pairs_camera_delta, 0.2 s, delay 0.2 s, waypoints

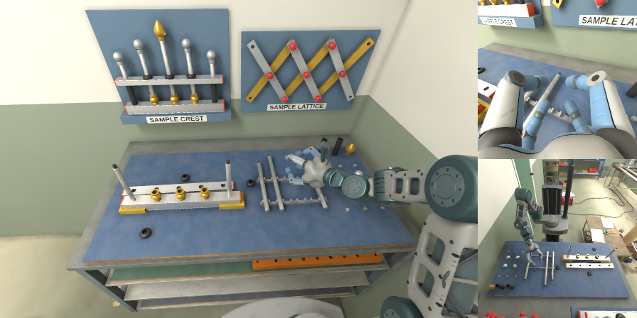R 207 13 800, -46 -26 85, 72 46 53, 49, tips 0 -34 157, 33 0 157, 0 33 157, -33 0 157. Base. Head -4 43. Camera 683, 0 -73 -68

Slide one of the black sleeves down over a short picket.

position x=+82 y=-35 z=+47 rotation rx=-2.9 ry=+11.8 rz=+7.0 grip=+1 thumb thumb_x=+0 thumb_y=+1 thumb_z=+0 index index_x=+1 index_y=+0 index_z=+0 middle middle_x=+0 middle_y=+0 middle_z=+0 ring ring_x=-1 ring_y=+0 ring_z=+0 | base forward=+0 left=+0 turn_left=+0.0
